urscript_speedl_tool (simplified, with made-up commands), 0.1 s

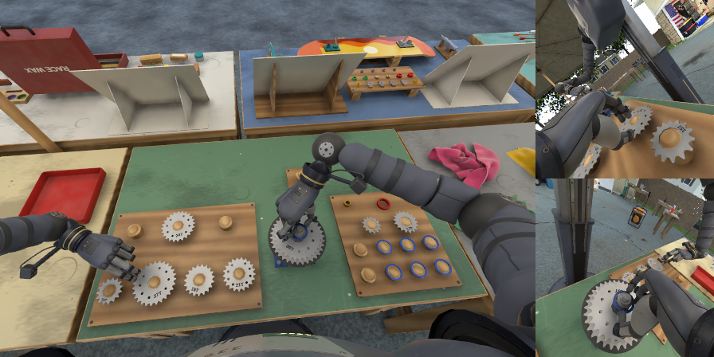R 77 574 237, 11 97 -23, -82 -5 -57, 24, tips 17 20 106, 16 74 108, 6 45 63, -10 43 56, -22 41 51. L -358 659 160, 54 82 -19, -75 57 33, 19, tips 15 -30 124, 24 -64 126, 7 -64 125, -10 -40 66, -21 -39 60. Base. Head -5 55. Camera 720, 0 82 57, 100 0 0

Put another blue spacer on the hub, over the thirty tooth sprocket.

right: speedl(in_tool([0.000, -0.004, 0.010, 0.00, 0.00, 0.00]), a=5)
right: rq_move(230)
right: set_thumb([0.000, 0.000, 0.000])
right: set_index([0.000, 0.000, 0.000])
right: set_middle([0.000, 0.000, 0.000])
right: set_ring([0.000, 0.000, 0.000])
right: set_little([0.000, 0.000, 0.000])
left: speedl(in_tool([0.000, 0.000, 0.000, 0.00, 0.00, 0.00]), a=5)
left: rq_move(204)
left: set_thumb([0.000, 0.000, 0.000])
left: set_index([0.000, 0.000, 0.000])
left: set_middle([0.000, 0.000, 0.000])
left: set_ring([0.000, 0.000, 0.000])
left: set_little([0.000, 0.000, 0.000])
set_base([0.000, 0.000, 0.00])
set_head([0.00, 0.00])
